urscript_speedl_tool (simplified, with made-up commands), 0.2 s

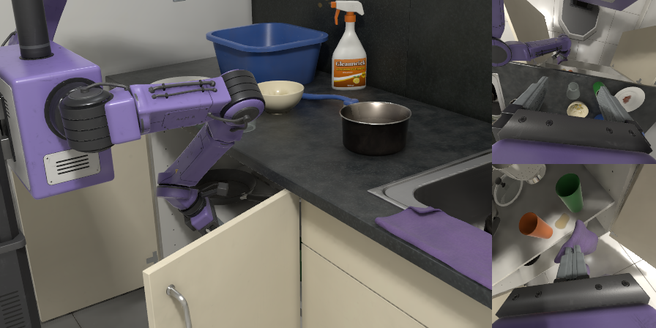R -81 786 1413, 55 80 25, 18 18 -97, 3. L -181 189 1455, 0 100 0, -53 0 85, 94. Camera 941, -2 39 92, 100 4 0

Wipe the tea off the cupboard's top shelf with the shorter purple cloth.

right: speedl(in_tool([-0.044, -0.012, 0.155, 0.24, 0.35, -0.57]), a=5)
right: rq_move(254)
left: speedl(in_tool([0.000, 0.000, 0.000, 0.00, 0.00, 0.00]), a=5)
left: rq_move(0)
